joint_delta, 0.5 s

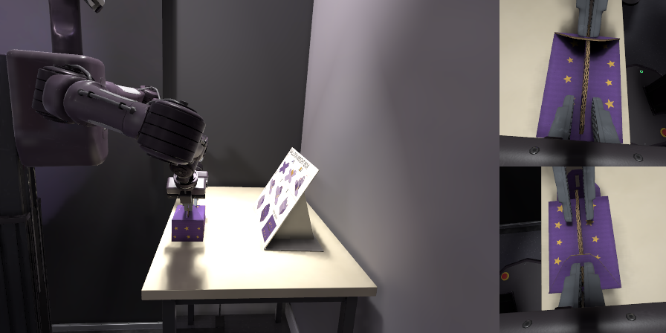R joints 77 53 -100 127 -42 -15 -102, 370 -21 113, 15 55 -82, 96 -27 0, 3. L joints 88 51 -115 109 -39 21 -137, 395 72 88, -17 -62 -76, -96 26 0, 21. Torso joints 733. Base. Camera 197 -996 471, 35 91 -22, 94 -35 5

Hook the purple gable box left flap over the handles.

R500499500499500499500497 L602561497521372521460500 B500500500
